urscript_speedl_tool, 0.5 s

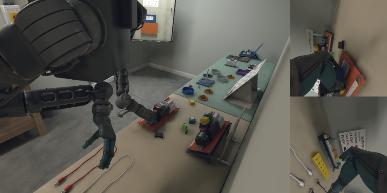R -163 474 393, -47 72 -51, 76 4 -64, 96, tips 15 -12 123, 21 106 124, 4 106 125, -13 107 122. L 49 651 817, 44 71 55, -78 -1 63, 28, tips 10 -19 123, 14 -79 124, 7 -45 63, -10 -43 56. Base. Camera 687, 1 51 86, 100 -2 0

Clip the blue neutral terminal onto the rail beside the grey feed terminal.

speedl(in_tool([0.000, 0.000, 0.000, 0.00, 0.00, 0.00]), a=5) # right
rq_move(0) # right
set_thumb([0.000, 0.000, 0.000]) # right
set_index([0.000, 0.000, 0.000]) # right
set_middle([0.000, 0.000, 0.000]) # right
set_ring([0.000, 0.000, 0.000]) # right
speedl(in_tool([-0.007, 0.000, -0.010, 0.00, 0.00, 0.00]), a=5) # left
rq_move(220) # left
set_thumb([-0.002, 0.001, 0.001]) # left
set_index([0.000, 0.000, 0.000]) # left
set_middle([0.000, 0.000, -0.002]) # left
set_ring([0.000, 0.000, -0.002]) # left
set_base([0.000, 0.000, 0.000])
